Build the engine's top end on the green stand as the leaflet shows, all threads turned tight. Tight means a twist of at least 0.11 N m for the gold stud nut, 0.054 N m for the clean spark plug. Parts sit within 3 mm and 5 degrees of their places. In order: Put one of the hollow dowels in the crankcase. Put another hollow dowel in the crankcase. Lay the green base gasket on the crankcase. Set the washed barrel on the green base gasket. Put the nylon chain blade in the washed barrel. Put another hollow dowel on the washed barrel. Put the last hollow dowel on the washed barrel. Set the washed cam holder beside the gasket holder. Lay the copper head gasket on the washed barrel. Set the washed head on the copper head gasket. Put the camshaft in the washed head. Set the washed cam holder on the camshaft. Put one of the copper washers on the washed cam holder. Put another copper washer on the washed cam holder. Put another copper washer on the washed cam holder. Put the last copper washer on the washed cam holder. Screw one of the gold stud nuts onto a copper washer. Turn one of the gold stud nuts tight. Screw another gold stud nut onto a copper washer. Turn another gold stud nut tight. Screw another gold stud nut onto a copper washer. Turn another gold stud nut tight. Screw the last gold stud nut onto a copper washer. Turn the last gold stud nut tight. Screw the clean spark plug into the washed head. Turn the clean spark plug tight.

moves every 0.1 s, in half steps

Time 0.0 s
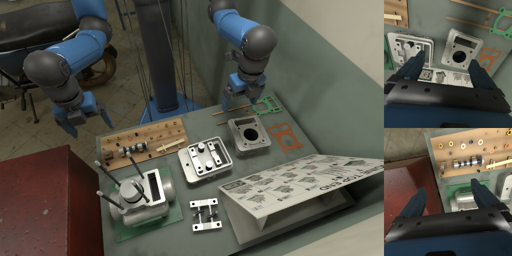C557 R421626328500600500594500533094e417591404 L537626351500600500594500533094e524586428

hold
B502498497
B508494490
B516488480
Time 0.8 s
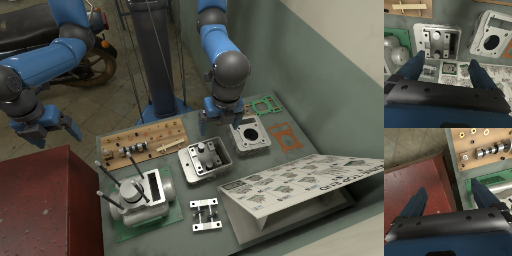C557 R400626318500600500597500523094e405591394 L517626328500600500597500522094e513586406

B524480469
B519485475
B512490483
B505496493
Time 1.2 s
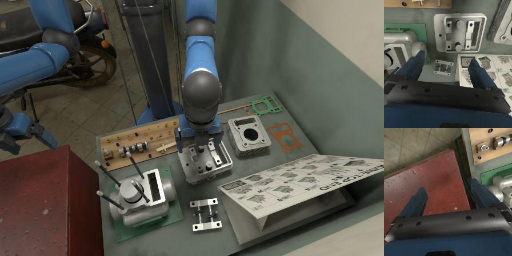C557 R383626312500600500599500514094e395591388 L501626313500600500599500514094e504586391

hold
hold
hold
hold
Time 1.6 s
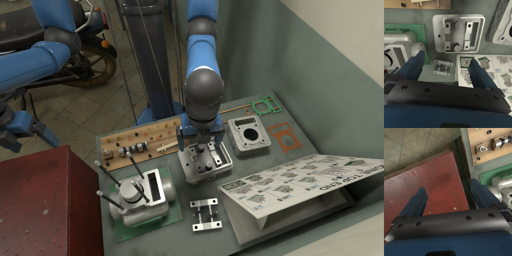C557 R385625313500600500599500515094e395591388 L502626314500600500599500515094e504586391

hold
E501500
E511499
R501498502 E525497
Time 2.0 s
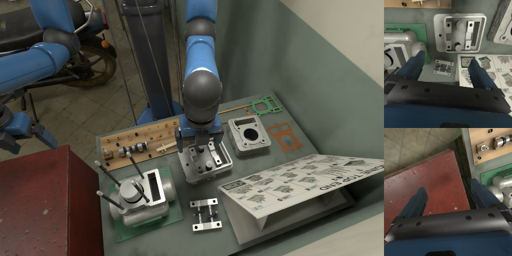C557 R384626312500600500599500515094e395591388 L502626313500600500599500514094e504586391

E533495
E526496
hold
hold
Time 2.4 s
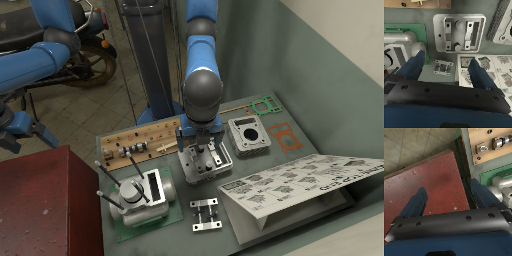C557 R384626313500600500599500515094e395591388 L502626314500600500599500514094e504586391

hold
hold
hold
hold
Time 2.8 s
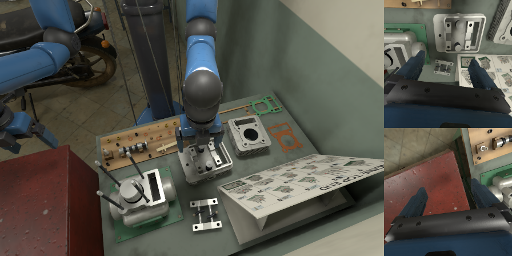C557 R384626313500600500599500515094e395591388 L502626313500600500599500514094e504586391

R509502506494498498460
R521504513489498495460
R537506521481496492460
R551510529475492488460
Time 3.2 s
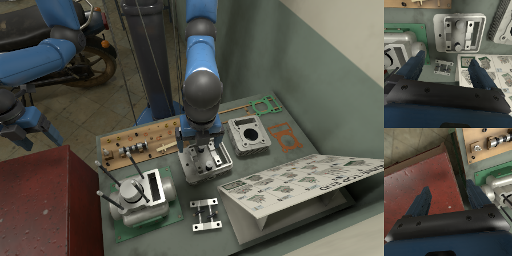C557 R389627315504600492599498517076e396593396 L502626313500600500599500514094e504586391

R558514532474488485460 L501498503
R559516530471484486460
R557518530471484486500
R555522529472484484500
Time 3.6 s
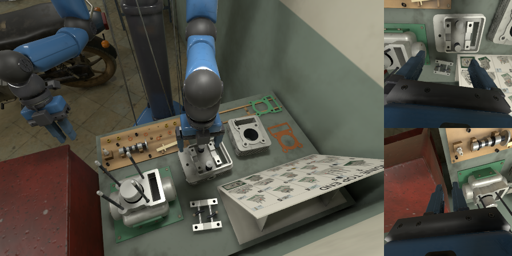C557 R403631323518593470595491530022e399595416 L502626314500600500599500514094e504586391

R551528527472484484500
R547534528469486485500
R542542530469486487500
R539550531469486487500
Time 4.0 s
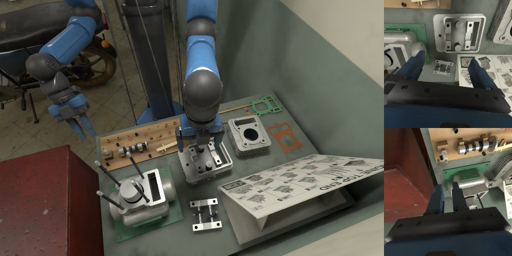C557 R413639329532582452590490543022e400593435 L502626314500600500599500514094e504586391

R535558531468490489500
R532566532467492491500
R530572532466494493500
R527570530467498495500
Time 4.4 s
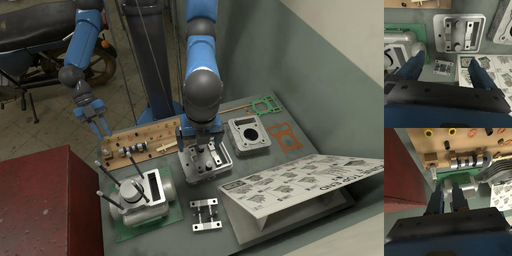C557 R420654336540565436587496550022e400589448 L502626314500600500599500514094e504586391

R519556523477500499500
R512538513487502501500
R506518507
R501506503
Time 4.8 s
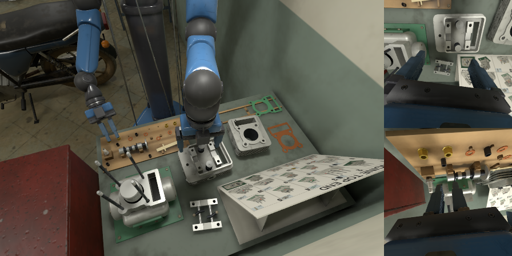C557 R423661339540559429587500549022e397588450 L502626314500600500599500514094e504586391

hold
hold
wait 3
R502500501
hold
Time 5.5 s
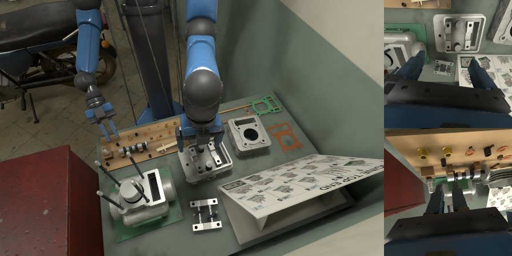C557 R423661339540559430587500549022e397588450 L502626314500600500599500514094e504586391

hold
R499498502
hold
R500508500
R501522498
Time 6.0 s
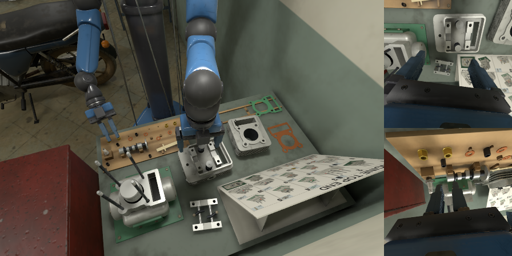C557 R423661339540559430587500549022e397588450 L502626314500600500599500514094e504586391

R501532498
R500538500498500499500
R500534500
R498526499
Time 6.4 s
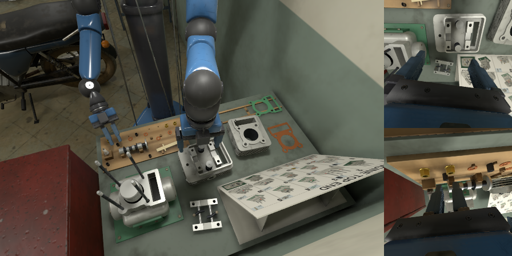C557 R423669339540558429587500549022e397589446 L502626314500600500599500514094e504586391

R500516500
hold
hold
hold
R500500500500500500479
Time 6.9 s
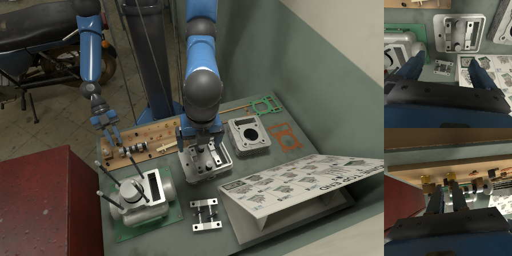C557 R423671339540558429587500549022e398590445 L502626314500600500599500514094e504586391

hold
hold
hold
hold
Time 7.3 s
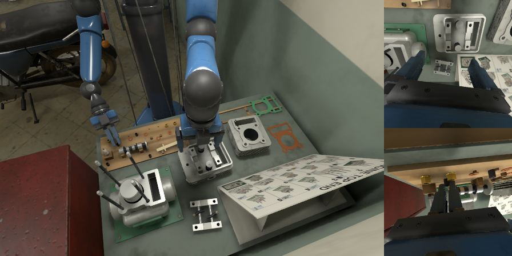C557 R423671339540558429587500549010e398590445 L502626314500600500599500514094e504586391

hold
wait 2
R499484502
R500468500
R502458490500498500500
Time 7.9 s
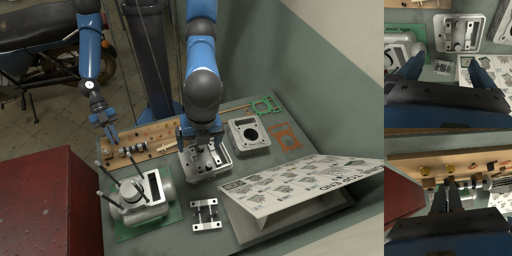C557 R423667339540558429587500549010e397589447 L502626314500600500599500514094e504586391

R507450477498494499500
R511440461499492497500
R515428448499490497500
R513418441498486499500
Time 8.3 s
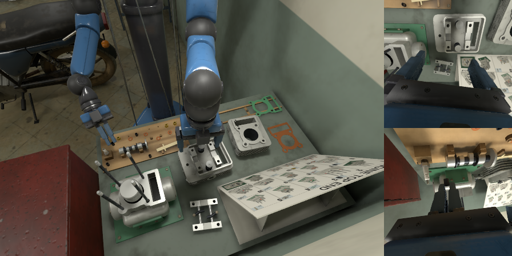C557 R426652329545557432583500555010e398590445 L502626314500600500599500514094e504586391

R513412441498486499500
R513408443500488500500
R513408447500488500500
R513408447500486500500
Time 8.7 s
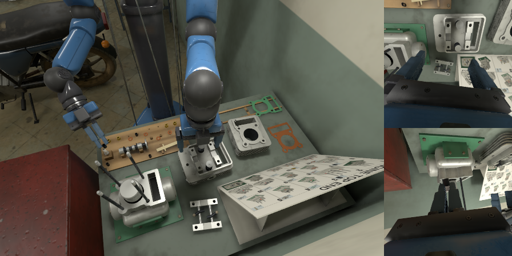C557 R428632317552557437577500563010e399593435 L502626314500600500599500514094e504586391

R513408447500488500500
R513408447500488500500
R517406448500486500500
R519408447499486502500
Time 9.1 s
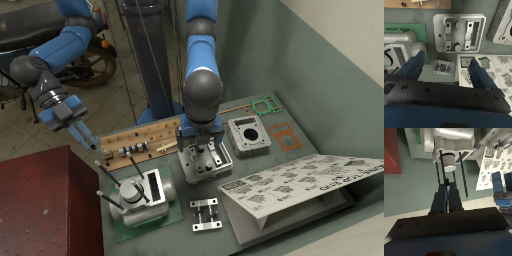C557 R432611305558558442571500571010e398595420 L502626314500600500599500514094e504586391

R524414445499486502500
R537424442500484500500
R545436443500484500500
R541462456500488500500
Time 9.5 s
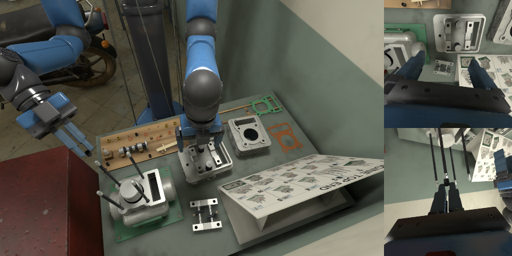C557 R440596293563558449562501578010e399594398 L502626314500600500599500514094e504586391

R533484472501492498500
R518494488501496498500
hold
hold
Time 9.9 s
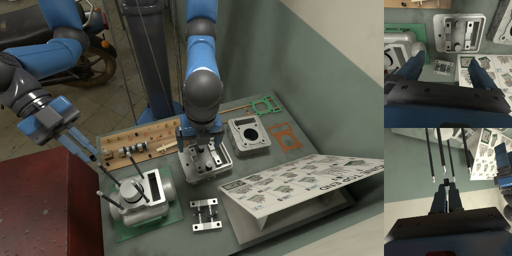C557 R444595290565558451560500580010e400592392 L502626314500600500599500514094e504586391

hold
R501506498
R501514498
R501516498
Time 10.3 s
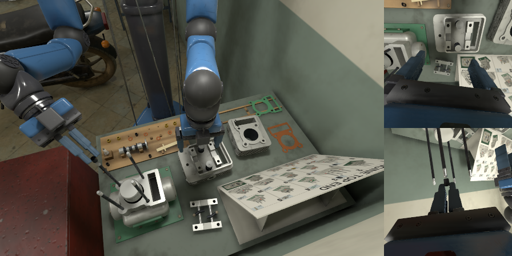C557 R444596290565558451560500580010e400592393 L502626314500600500599500514094e504586391

R500512500
R499510502
R499508502
hold
